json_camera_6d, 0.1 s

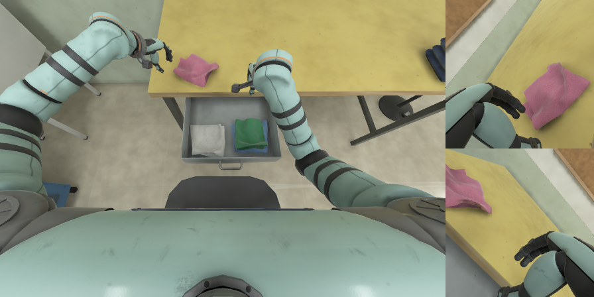R 98 -219 518, 1 22 98, 1 -98 22, 42, tips 13 12 104, 17 67 105, 3 67 105. L -211 -310 549, 4 22 97, -45 88 -18, 40, tips 13 -13 104, 18 -66 105, 4 -66 105. Base. Head 0 63. Camera 1323, 0 -32 -95
{"right": {"position": [0.098, -0.219, 0.518], "rotation": [-1.000, -0.004, 0.010, 0.006, -0.975, 0.220], "gripper": 0.042, "thumb": [0.013, 0.012, 0.104], "index": [0.017, 0.067, 0.105], "middle": [0.003, 0.067, 0.105]}, "left": {"position": [-0.211, -0.310, 0.549], "rotation": [0.894, 0.427, -0.137, -0.446, 0.876, -0.181], "gripper": 0.040, "thumb": [0.013, -0.013, 0.104], "index": [0.018, -0.066, 0.105], "middle": [0.004, -0.066, 0.105]}, "base": [0.000, 0.000, 0.000], "head": [-0.001, 1.100]}

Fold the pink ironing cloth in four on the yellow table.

{"right": {"position": [0.093, -0.223, 0.519], "rotation": [-1.000, -0.004, 0.009, 0.006, -0.976, 0.218], "gripper": 0.042, "thumb": [0.013, 0.012, 0.104], "index": [0.017, 0.067, 0.105], "middle": [0.003, 0.067, 0.105]}, "left": {"position": [-0.224, -0.309, 0.548], "rotation": [0.833, 0.525, -0.175, -0.551, 0.818, -0.167], "gripper": 0.041, "thumb": [0.013, -0.012, 0.105], "index": [0.018, -0.066, 0.105], "middle": [0.004, -0.066, 0.105]}, "base": [0.000, 0.000, 0.000], "head": [-0.002, 1.099]}
